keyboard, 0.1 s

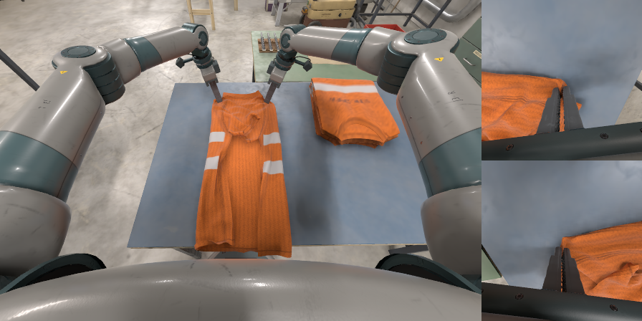R 120 536 662, -20 98 8, -37 0 -93, 3. L -98 536 670, 20 98 6, -28 0 96, 7. Base. Head 0 57. Camera 1354, 0 84 54, 100 0 0

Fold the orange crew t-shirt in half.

R> r10 s2 x1 L> r10 s2
